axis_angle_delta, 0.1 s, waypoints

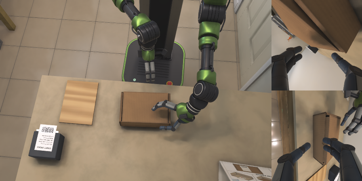R 441 -7 104, 66 16 -73, 71 17 68, 32, tips 0 -25 145, 12 24 146, -12 25 147. L 632 56 108, 16 -87 -47, 73 42 -54, 79, tips 0 49 145, 12 -47 146, -12 -47 146. Base. Camera 947 14 1193, -37 -7 -93, -13 99 -2

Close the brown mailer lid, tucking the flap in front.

right position: 2.2 0.0 -0.2; rotation: -0.38 -0.92 0.04 0.6; gripper: 3.3; thumb: 0.0 0.0 0.0; index: 0.0 0.0 -0.1; middle: 0.0 0.0 0.0
left position: -0.1 0.0 -0.1; gripper: 7.9; thumb: 0.0 0.0 0.0; index: 0.0 0.0 0.0; middle: 0.0 0.0 0.0
base: 0.0 0.0 0.0
